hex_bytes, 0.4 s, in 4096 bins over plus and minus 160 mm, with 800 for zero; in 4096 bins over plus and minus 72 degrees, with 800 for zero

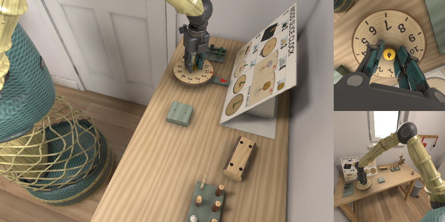R 93 618 680, 0 100 0, 93 0 38, 34. Base. Camera 687, -2 81 59, 100 3 0

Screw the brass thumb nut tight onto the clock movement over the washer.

7FE80280D8007FD41DB28800800800
